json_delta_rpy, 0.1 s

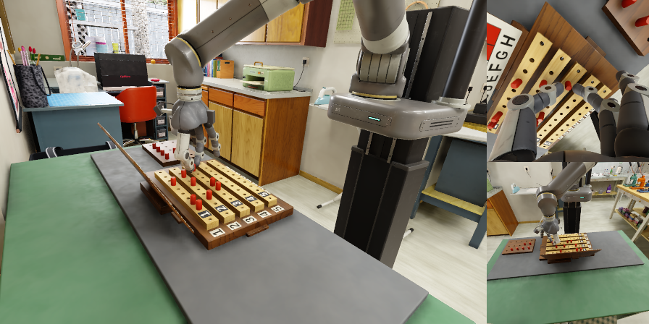R 590 -130 79, -5 -5 -100, -73 -68 7, 15, tips 0 -20 174, 30 95 177, 0 19 177, -30 94 176. Camera 817 528 362, -47 -80 -37, -87 49 6

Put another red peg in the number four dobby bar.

{"arm": {"position": {"x": 1.0, "y": -6.5, "z": 9.4}, "grip": 0.12, "thumb": {"thumb_x": 0.0, "thumb_y": -1.3, "thumb_z": 0.5}, "index": {"index_x": 0.0, "index_y": 8.5, "index_z": -4.5}, "middle": {"middle_x": 0.0, "middle_y": 1.0, "middle_z": 1.1}, "ring": {"ring_x": 0.0, "ring_y": 8.3, "ring_z": -4.4}}}
